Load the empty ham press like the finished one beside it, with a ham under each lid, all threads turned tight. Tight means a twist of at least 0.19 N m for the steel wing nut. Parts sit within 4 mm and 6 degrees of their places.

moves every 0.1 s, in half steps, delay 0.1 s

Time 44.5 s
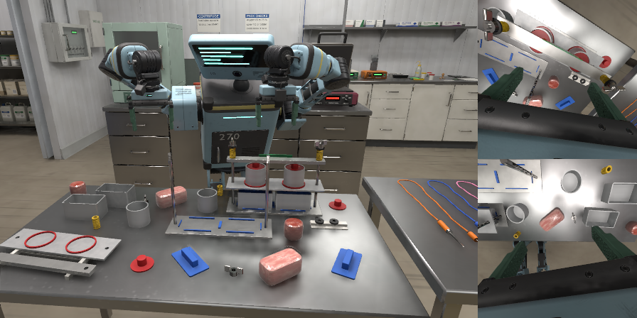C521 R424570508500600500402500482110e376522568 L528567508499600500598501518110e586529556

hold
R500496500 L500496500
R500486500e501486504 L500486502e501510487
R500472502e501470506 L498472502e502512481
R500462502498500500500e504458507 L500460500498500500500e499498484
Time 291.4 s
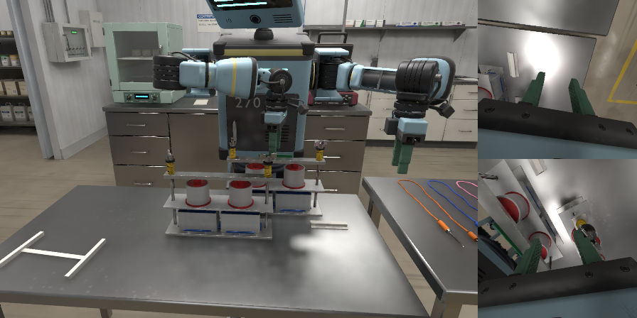C521 R526582485500600501475501403056e449522480 L596574430500600500483500401042e638532492

R446500459500456500500e446498506
R427500485500456500500e428500510
R433500521500456500500e435500512
R453502549500456500500e457498509
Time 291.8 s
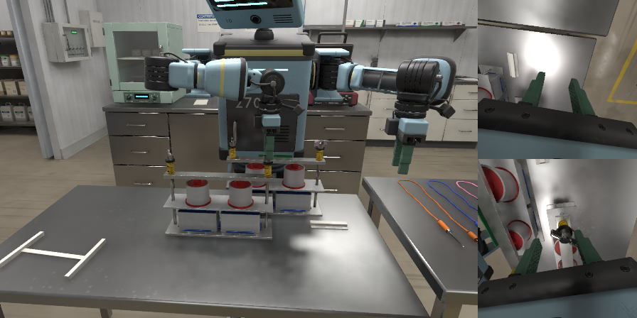C521 R517582478500600501508501400056e440522481 L596574430500600500483500401042e638532492

R491500553498456500500
R526500543500456502500
R546500513500454502500
R546502478502454500500
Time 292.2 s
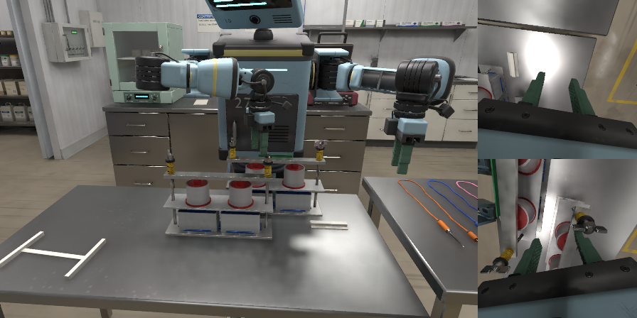C521 R514582487500600500540500408056e437522481 L596574430500600501483501401042e638532492

R523502446502456500500
R498500433500458498469
R495500448500474498500
R502500471
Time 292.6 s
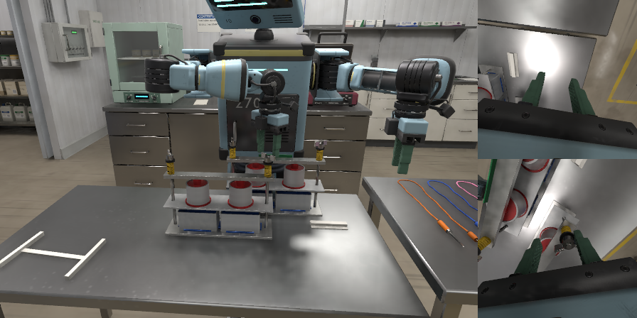C521 R519582478500600501568501427047e442524480 L596574430500600500483500401042e638532492

hold
R502500500498500500500
hold
hold
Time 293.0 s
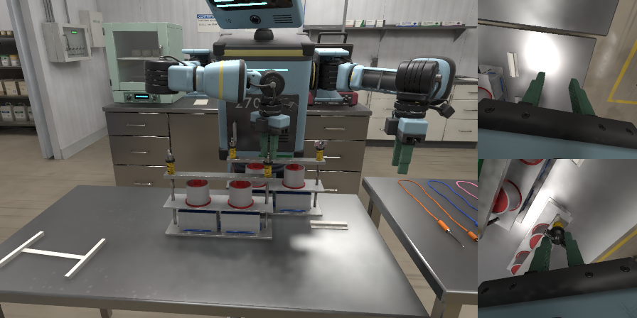C521 R519582474500600501571501430024e442524480 L596574430500600500483500401042e638532492

hold
R500500500
R500500500500526500500
R500500500500570500500e500492502
R502500500500600500500
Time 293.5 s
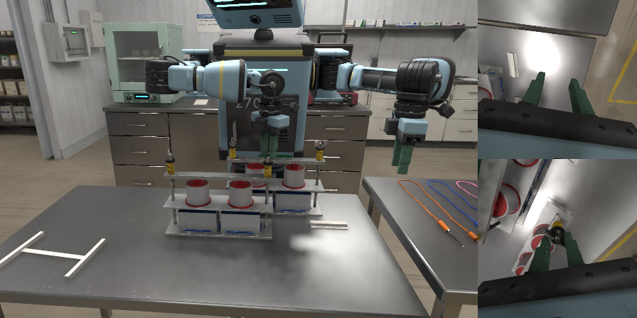C521 R519582474500600501560501420025e442524480 L596574430500600500483501401042e638532492

R502500500500610500500
R500502500500612500500e502492500
R500500500500612500500
R500500500500612502500
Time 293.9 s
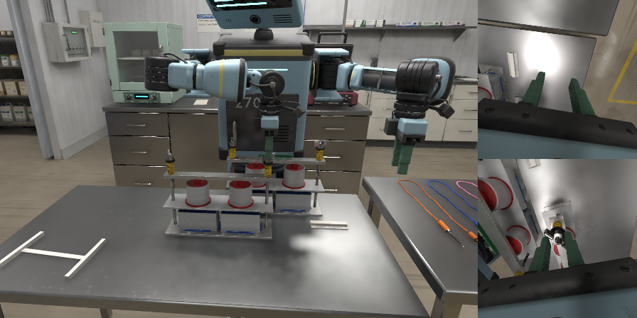C521 R519582474500600501482501402025e443522480 L596574430500600501483501401042e638532492

R500500500500610502500
R500500500498610500497e502488502
R500500500498612500508
R500500500500598500500
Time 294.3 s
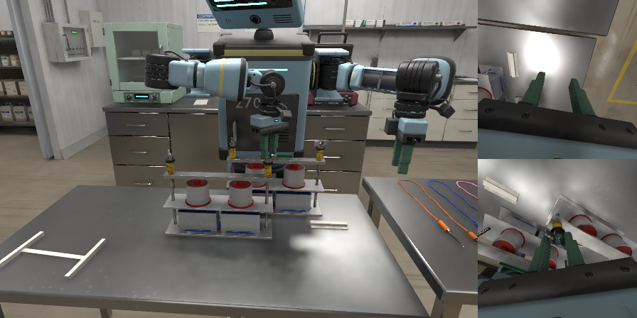C521 R519582474500600500413500451032e443520480 L596574430500600500483500401042e638532492

R498500500500472500490
R498500500500452500490
R498500500500480500490
hold
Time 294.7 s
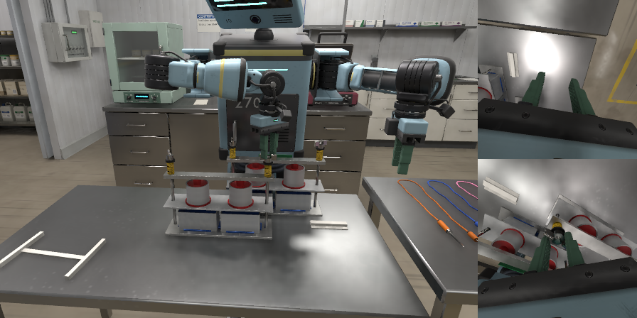C521 R519582474500600500423500437025e443521480 L596574430500600500483501401042e638532492

R500500500502510500490
R500500500500508500511
hold
hold
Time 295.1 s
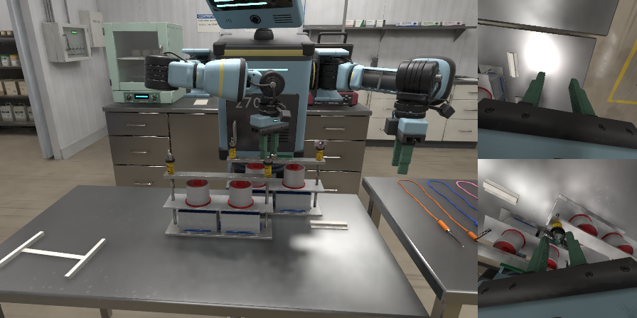C521 R519582474500600500420500440036e443521480 L596574430500600500483500401042e638532492

hold
R502490500
R500466500e500476502
R499450496500500500540e499466504
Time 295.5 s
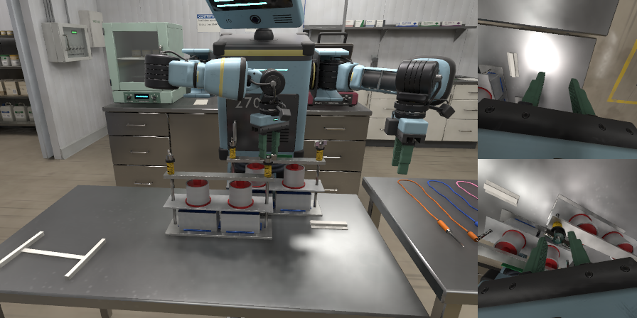C521 R519581474500600500419500441036e443521480 L596574430500600501483501401042e638532492

R496450491500500500540
R492458481502500500540
R487470470502500500540
R479478451
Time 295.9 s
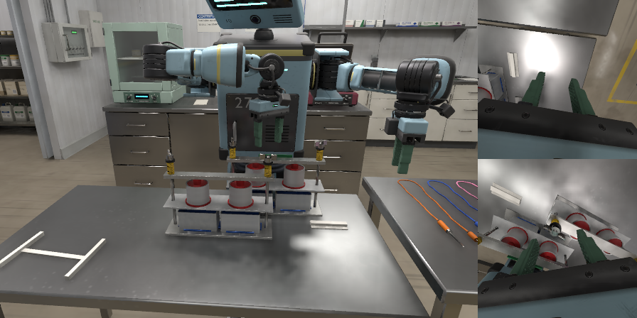C521 R518570471500600500419500441071e442515481 L596574430500600500483500401042e638532492

R469480425
R463482408
R460486402e496498501
R461488408e502498500
